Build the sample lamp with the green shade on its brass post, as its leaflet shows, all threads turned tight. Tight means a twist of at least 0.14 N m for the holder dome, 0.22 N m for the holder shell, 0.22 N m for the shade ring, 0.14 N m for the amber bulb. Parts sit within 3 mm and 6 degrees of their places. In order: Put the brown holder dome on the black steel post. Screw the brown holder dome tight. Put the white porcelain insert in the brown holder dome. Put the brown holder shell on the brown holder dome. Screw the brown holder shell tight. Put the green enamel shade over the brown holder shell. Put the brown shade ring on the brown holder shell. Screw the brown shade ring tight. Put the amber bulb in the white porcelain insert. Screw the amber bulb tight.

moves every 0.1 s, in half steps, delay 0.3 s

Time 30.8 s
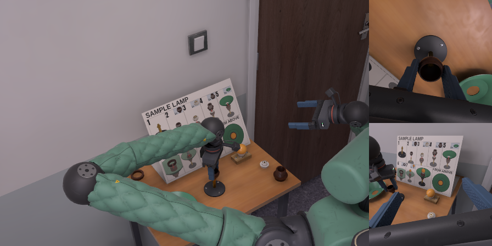C538 R585735558415529544544491589110e700823548 L510783535500600500465500406041e420702450

L502498499500600500500e497514509
L502498499500612500500
L502498499500616500500e498514511
L502498499500612500500
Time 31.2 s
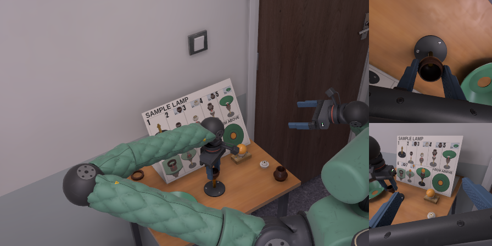C538 R585735558415529544544491589110e700823548 L510783535500600500437500422041e419703450

L502498499500614500500e497514509
L502498499500614500500
L501498497502614499500e499512506
L501498497502612499500e499512506
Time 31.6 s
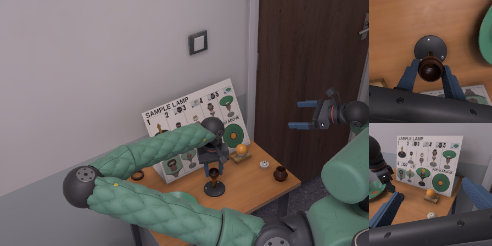C538 R585735558415529544544491589110e700822548 L510783535500600500400500495041e419706451

L501498497500612500500e495516508
L499498498500614500500
L499498498500612500500
L499498498501614502500e501506509
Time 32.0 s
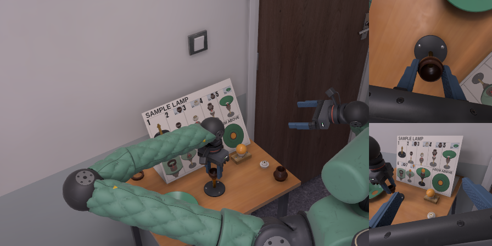C538 R585735558415529544544491589110e700822548 L510783535500600500430500571041e418709451

L499498498501614502500
L500498500500616500500e498514511
L500498500500612500500
L500498500501612502500
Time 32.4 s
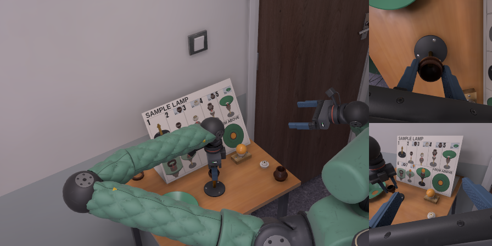C538 R586735558415529544544491589110e700822548 L510783534501600500506500600041e417711451

L500498500503614501500e500506507
L500498500502614499500
L500498500500612500500e501506509
L500498500500612500500
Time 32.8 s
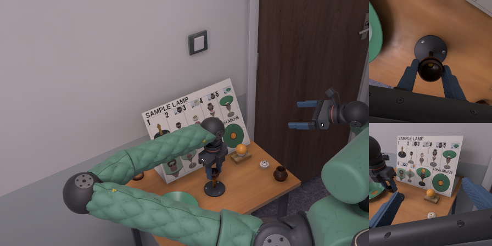C538 R585735558415529544544491589110e700822548 L510783534500600500579500562041e417713452

L501498502502612499500e501510509
L501498502502612499500
L501498502502588499500
L501498502500546500500
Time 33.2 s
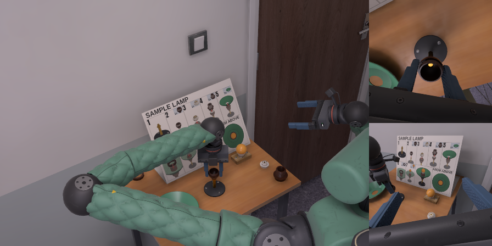C538 R585735558415529544544491589110e700823548 L510783534500600499599500483041e416714452

hold
hold
L503498501500498500510
hold
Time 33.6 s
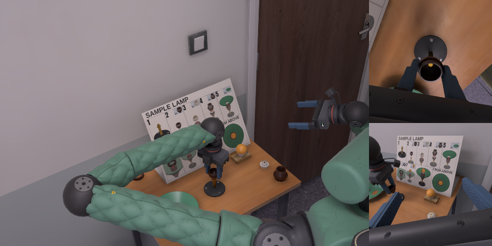C538 R585735558415529544544491589110e700823548 L510783534500600500578500437041e416715452

hold
hold
L501496497502492499500
L501496497500454500500e502502506
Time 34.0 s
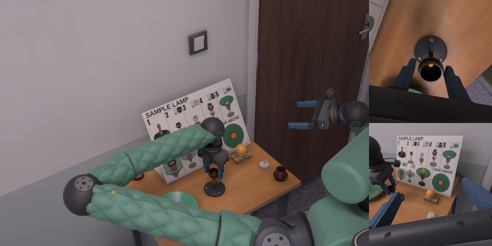C538 R585735558415529544544491589110e700823548 L510783535500600499578500438051e416715452

L503496498500412500500
L503496498500392500500e502496506
L502496499500388500500
L502498499500388500500e505492508
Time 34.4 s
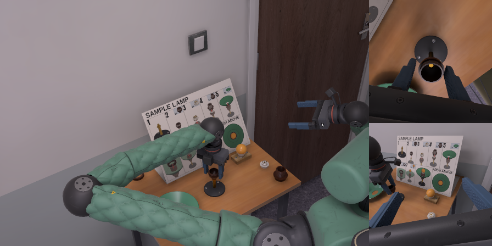C538 R585735558415529544544491589110e700823548 L510783535500600499591500457051e416715452

L503496498500388500500
L503496498500386500500e503494505
L502496499500386500500
L501498497500384500500e504494507
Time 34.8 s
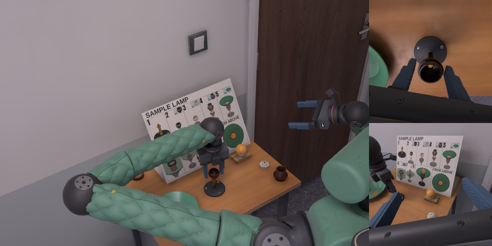C538 R585735558415529544544491589110e700823548 L510783535500600500593500538051e416714452

L501496497500386500500
L502496499500386500500e504490507
L502496499500386500500
L502498499500388500500e505490508
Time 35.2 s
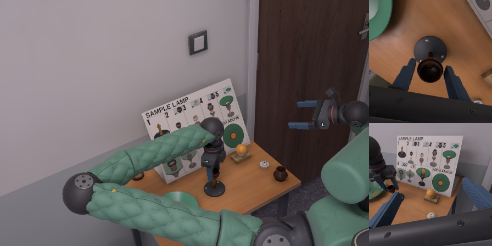C538 R585734558415529544544491589110e700822548 L510783535501600500534500594051e417713451

L503496498500386500500
L503496498498386501500e504490509
L502496499498386501500
L502498499501388502500
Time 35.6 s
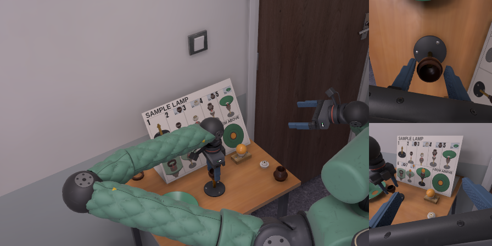C538 R585735558415529544544491589110e700822548 L510783535501600500453500588051e417711451

L502496499501388502500e504488507
L502496496500386500500
L501498497500386500500
L502496499500388500500e508482509
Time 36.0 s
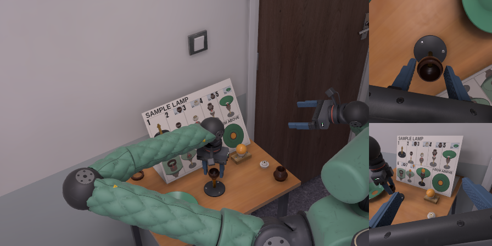C538 R585735558415529544544491589110e700823548 L510783535500600500403500523051e418708451

L502496499500386500500
L502498499500388500500e508484509
L502498499498396501500
L503496498498432501500
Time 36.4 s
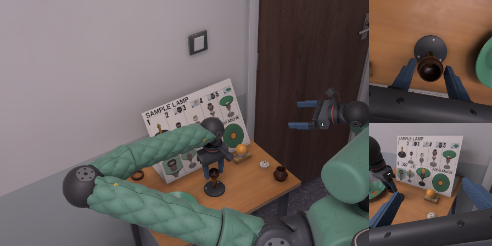C538 R585735558415529544544491589110e700822548 L510783535500600500418500443051e419705451

Le501500509
L501496497501496502500
hold
hold
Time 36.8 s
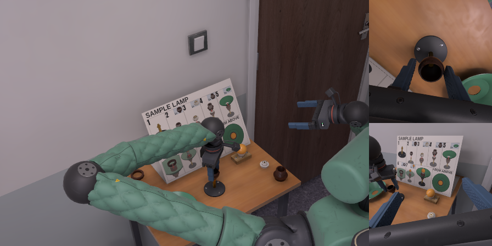C538 R585735558415529544544491589110e700822548 L510783535500600499465499406051e420701451

L503498498500500500460
L503498498500500500460
L502496499500500500460
L502496499500500500460
L502496499500508500490
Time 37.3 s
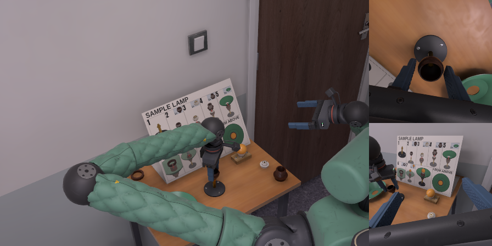C538 R585735558415529544544491589110e700823548 L510783535499600500465500406051e420703451

L502496499500546500490
L502496499500588500490
L502496499500608500500e497514509
L502496499500612500500
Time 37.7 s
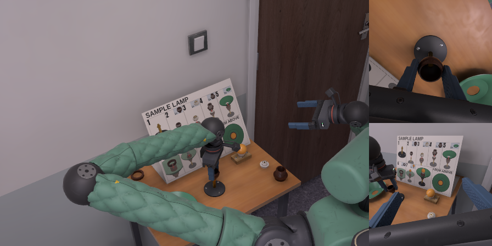C538 R585735558415529544544491589110e700823548 L510783535500600500463500407042e420703451

L502496499500610500500
L502496499500610500500e495516508
L502496499500612500500
L502496499500610500500
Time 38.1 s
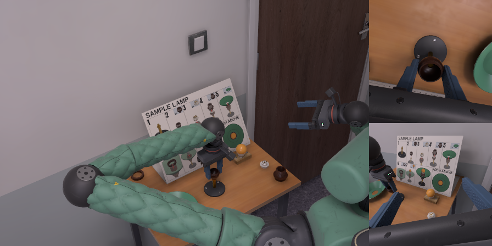C538 R585735558415529544544491589110e700822548 L510783535500600500411500454042e419705451

L502496499502612499500e499510506
L502496499500612500500
L501496497500612500500e497514507
L502498499500610500500
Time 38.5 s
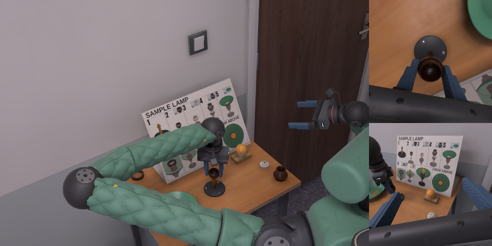C538 R585735558415529544544491589110e700822548 L510783535500600500406500533042e418707451

L501498497500612500500
L501498497500612500500e497512507
L501498497500612500500
L500498500500612500500
